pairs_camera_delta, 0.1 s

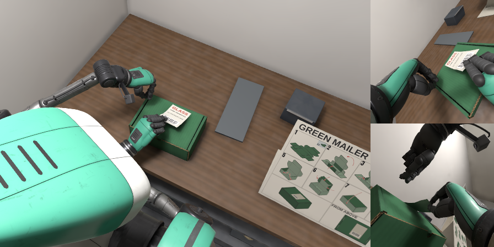R -71 -8 1164, 73 -23 64, 28 -76 -59, 0, tips 15 42 123, 17 52 125, 6 45 63, -10 42 56, -22 42 51. L -129 -95 1195, 4 47 88, -82 52 -24, 0, tips 14 -43 122, 24 -49 125, 6 -51 125, -10 -42 60, -22 -40 55. Base. Camera 1124, 5 -52 -85

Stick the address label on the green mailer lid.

R: position x=-3 y=+11 z=+9 rotation rx=-0.1 ry=-0.1 rz=+0.0 thumb thumb_x=+1 thumb_y=+9 thumb_z=-3 index index_x=+2 index_y=-11 index_z=-4 middle middle_x=+0 middle_y=-1 middle_z=+1 ring ring_x=+0 ring_y=+0 ring_z=+0 little little_x=+0 little_y=+0 little_z=+0 | L: position x=+0 y=+0 z=+0 thumb thumb_x=-1 thumb_y=-1 thumb_z=+0 index index_x=+0 index_y=+1 index_z=+0 middle middle_x=+0 middle_y=+1 middle_z=+0 ring ring_x=+0 ring_y=+0 ring_z=+0 little little_x=+1 little_y=+0 little_z=+0 | base forward=+0 left=+0 turn_left=+0.0
